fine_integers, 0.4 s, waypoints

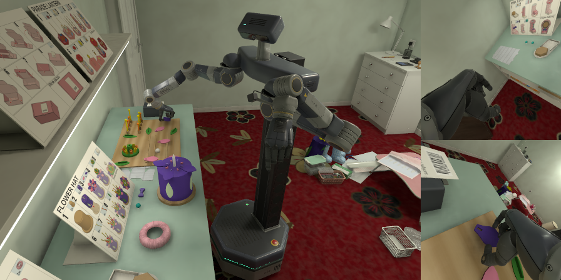R 376 -571 850, -1 1 -100, -97 -26 0, 27, tips 16 19 107, 17 76 108, 6 44 64, -10 42 58, -22 41 52. L 301 518 1219, 0 0 -100, -64 -77 0, 26, tips 15 -18 125, 15 -75 126, 6 -44 74, -10 -40 66, -22 -39 60. Base. Camera 736 1095 1730, -32 -79 -53, -93 38 0
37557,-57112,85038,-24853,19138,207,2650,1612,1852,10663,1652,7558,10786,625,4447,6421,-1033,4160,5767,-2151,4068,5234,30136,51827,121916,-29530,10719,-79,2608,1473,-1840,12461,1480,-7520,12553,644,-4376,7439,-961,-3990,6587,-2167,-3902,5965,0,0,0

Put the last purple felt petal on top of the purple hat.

47953,-50243,89958,-28023,13767,545,1123,1620,2184,10548,1716,7061,10662,625,4448,6411,-1051,4179,5752,-2112,4069,5221,30205,51890,121870,-29546,10726,-80,2646,1485,-1798,12455,1474,-7515,12550,638,-4382,7381,-964,-3987,6564,-2152,-3896,5965,3,4,-1
